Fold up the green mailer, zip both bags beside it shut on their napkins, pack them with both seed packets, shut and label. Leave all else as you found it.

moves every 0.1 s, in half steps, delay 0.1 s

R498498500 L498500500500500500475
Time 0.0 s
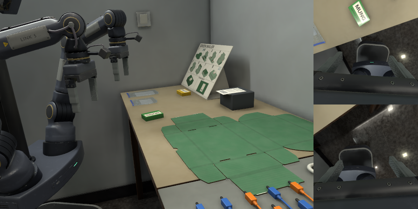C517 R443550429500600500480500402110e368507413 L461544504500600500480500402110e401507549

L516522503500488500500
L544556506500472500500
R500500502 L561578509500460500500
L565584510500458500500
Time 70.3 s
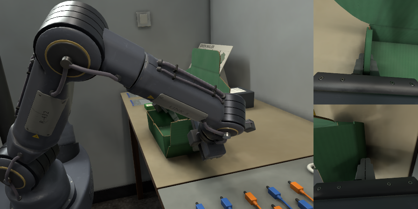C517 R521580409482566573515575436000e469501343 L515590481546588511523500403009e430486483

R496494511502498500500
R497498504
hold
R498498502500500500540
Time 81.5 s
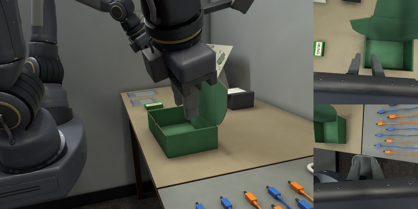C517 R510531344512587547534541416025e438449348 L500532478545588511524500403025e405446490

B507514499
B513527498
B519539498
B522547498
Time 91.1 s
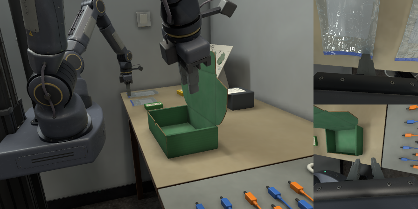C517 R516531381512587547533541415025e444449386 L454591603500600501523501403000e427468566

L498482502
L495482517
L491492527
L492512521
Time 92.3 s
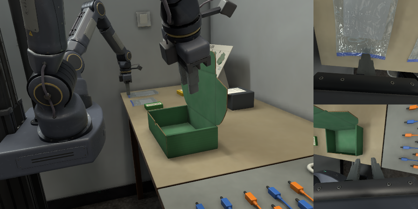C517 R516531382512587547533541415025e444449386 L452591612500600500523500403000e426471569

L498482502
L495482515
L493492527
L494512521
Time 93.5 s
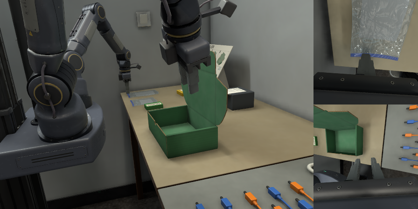C517 R516531382512587547533541415025e444449386 L450591620500600500523500403000e426475573

L498480500
L495482515
L493494527
L492514519
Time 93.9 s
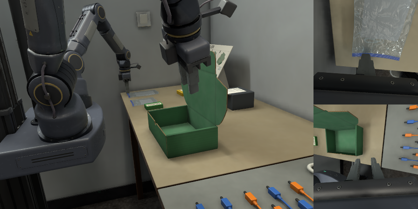C517 R516531381512587547533541415025e444449386 L449590622500600501523501403000e425475573

L497522508
L500502500
L500480498
L498482500
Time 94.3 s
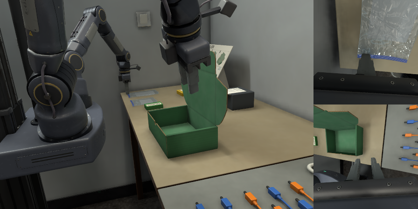C517 R516531381512587547533541415025e444449386 L449592624500600500523500403000e425477575

hold
hold
hold
L526472493500500500540
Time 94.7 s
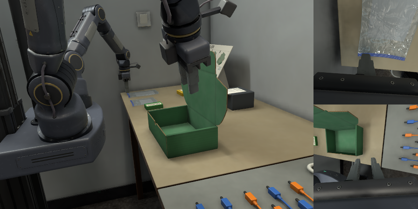C517 R516531382512587547533541415025e444449386 L449590624500600500523500403000e425476574

L555452486500500500540
L579460480500500500540
L589486478500500500540
L579518482500500500540
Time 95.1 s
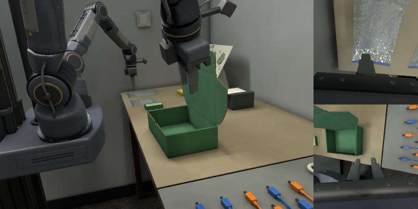C517 R516531381512587547533541415025e444449386 L462583621500600500523500403003e429474571

L557544486500500500535
L532550492
L511542498
L498522500
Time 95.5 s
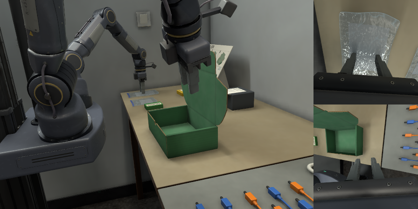C517 R516531382512587547533541415025e444449386 L473592619499600500523500403045e438480572

hold
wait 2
L496508499500500500492
hold
hold
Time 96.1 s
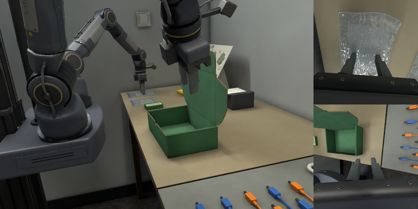C517 R516531381512587547533541415025e444449386 L473592619500600500523500403045e438481573

hold
hold
L496508499502500500492
hold
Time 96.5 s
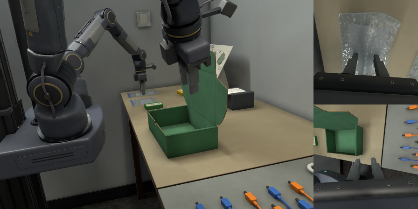C517 R516531381512587547533541415025e444449386 L473592619500600500523500403032e438481573

L496508499500500500492
hold
L494508501500500500492
hold
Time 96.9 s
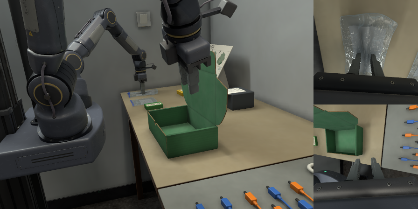C517 R516531381512587547533541415025e444449386 L473592619500600500522500403017e438481572

L496508499500500502493
hold
L496508499500500500497
hold
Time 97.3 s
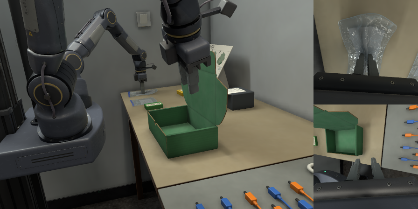C517 R516531381512587547533541415025e444449386 L473592619500600500522500403004e438481572

L496508499500500500497
hold
hold
L496504499
L496476499
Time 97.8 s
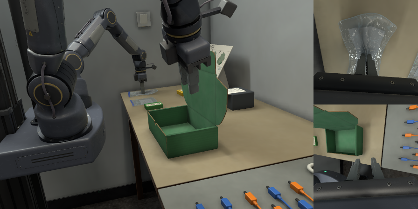C517 R516531381512587547533541415025e444449386 L473592619500600500522500403003e438481572

L496442499e492466478
L496420497e487458473
L498422498
L498450500
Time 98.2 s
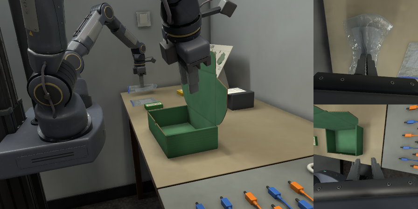C517 R516531381512587547533541415025e444449386 L473580619500600500522500403003e436475569

hold
L498500500
hold
hold
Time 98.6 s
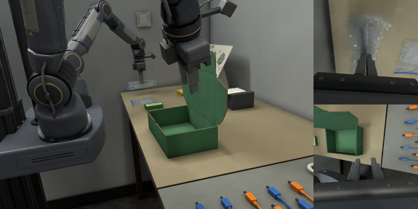C517 R516531382512587547533541415025e444449386 L473576619500600500522500403003e434473567

hold
hold
L505478464500514500500
L513460427500528500500
L520466404502538500500
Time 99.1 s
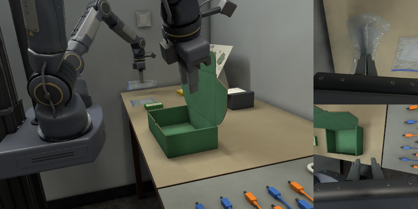C517 R516531382512587547533541415025e444449386 L474573614500600500515500401003e433471565

L522482394500544500500
L522488390498544500500
L520490392498544502500
L520490390500544502500
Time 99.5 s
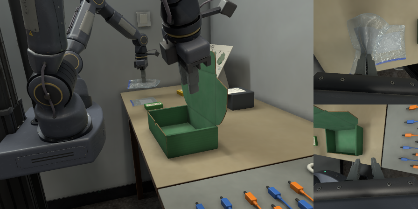C517 R516531381512587547533541415025e444449386 L479569591500600501484501401003e429462557

L521490388500544500500
L522490390498544500500
L522490392498546500500
L520490392500544500500
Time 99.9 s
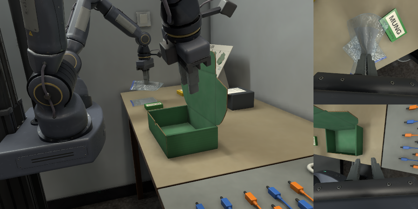C517 R516531381512587547533541415025e444449386 L484567567500600501451500413003e428457550

L520490390500544500500
L520490394500544500500
L520490392498544502500
L522490390498544502500
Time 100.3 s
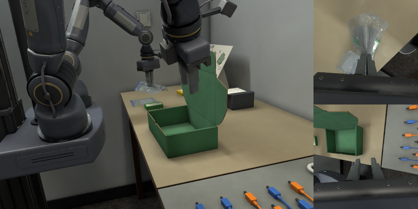C517 R516531381512587547533541415025e444449386 L489565543500600501425501434003e429455545

L523490388498544500500
L520490392500542500500
L522490392500540500500
L526492391498532500500
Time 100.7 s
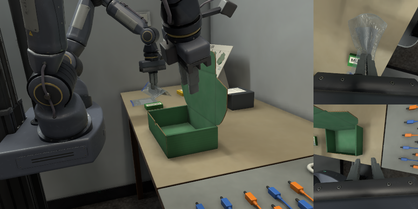C517 R516531381512587547533541415025e444449386 L494563519499600501408500462003e436455539

L526496393498522500500
L528498393498512500500
L529498396
L530498394
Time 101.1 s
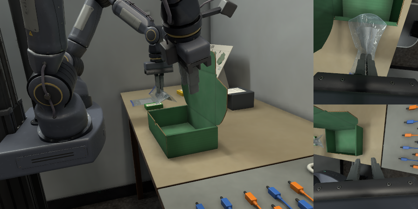C517 R516531381512587547533541415025e444449386 L501562495499600501403499475003e446457531

L530500394500500498500
L530500394
L531500396
L531504398
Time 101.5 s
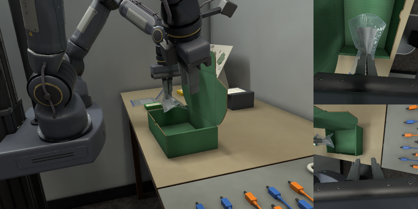C517 R516531381512587547533541415025e444449386 L508563471499600501403500475003e456462517

L529514400
L521544420
L514576444
L509598475
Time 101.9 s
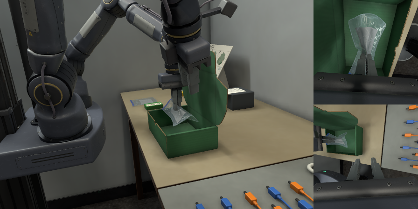C517 R516531381512587547533541415025e444449386 L514570452499600501403500475003e465471501

L501602496
L497582504
L497556504
L498526502
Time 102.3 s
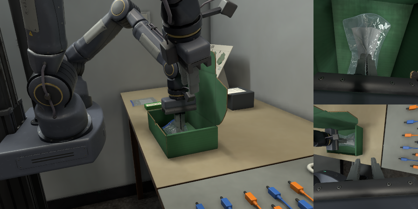C517 R516531381512587547533541415025e444449386 L514589450500600501403500475003e472482495

L498508502
hold
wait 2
L498500502500502500540
L498500502500502500540
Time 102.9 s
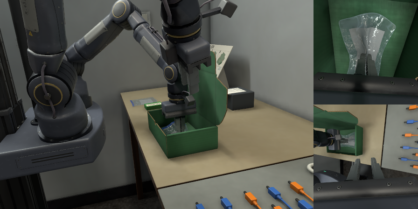C517 R516531381512587547533541415025e444449386 L514592450500600501403500475003e473483494

L498500502500500500540
L498500502500500500540
L498500502500500500538
hold
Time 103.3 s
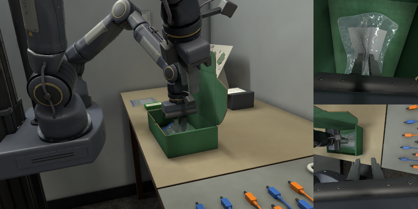C517 R516531381512587547533541415025e444449386 L514592450500600501403500476021e473483494

hold
hold
L498472502
L498424502
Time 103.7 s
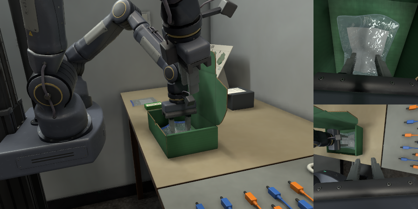C517 R516531381512587547533541415025e444449386 L514592449500600501403500476045e473483494

L491388506500498500500
L481388515500492500500
L472414542500480500500
L467456581500462500500
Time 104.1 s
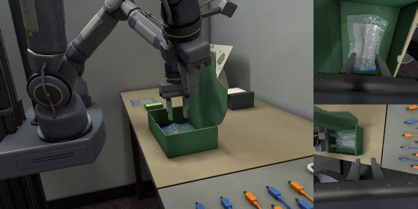C517 R516531381512587547533541415025e444449386 L513572451500600501404500473045e466472499

L465486612500450500500
L466498620500446500500
L466500618500446500500
L468502620500446500500
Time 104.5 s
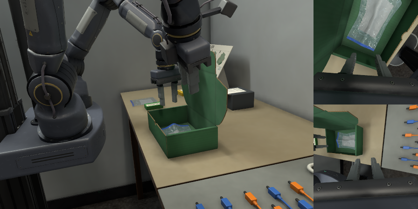C517 R516531381512587547533541415025e444449386 L506566472500600501418501443045e456462512

L468506620500450500500
L468512618500458502500
L470516619500462500500
L470520617502464500500
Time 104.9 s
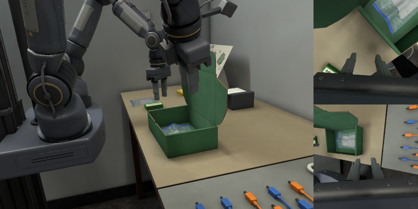C517 R516531381512587547533541415025e444449386 L499568498500600500445500417045e447456524

L471520615502466500500
L470520619500464500500
L470520619500464500500
L472520617500466500500
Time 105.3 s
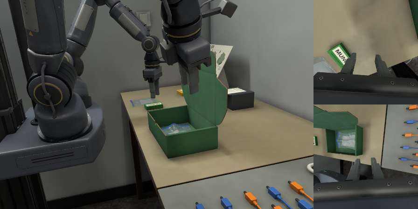C517 R516531381512587547533541415025e444449386 L493572523500600500470500405045e441456534

L470520617502466500500
L470520617502466500500
L470522617500466500500
L472522621500464498500
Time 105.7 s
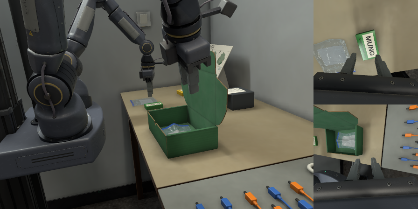C517 R516531381512587547533541415025e444449386 L487577548499600500495500400045e438457542

L475534605502468498500
L478556587502474500500
L484564556500484500500
L493556525500492500500
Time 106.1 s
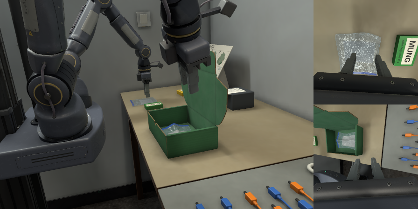C517 R516531381512587547533541415025e444449386 L482585571499600500519500402045e440463552

L499534504
L498514500
hold
hold
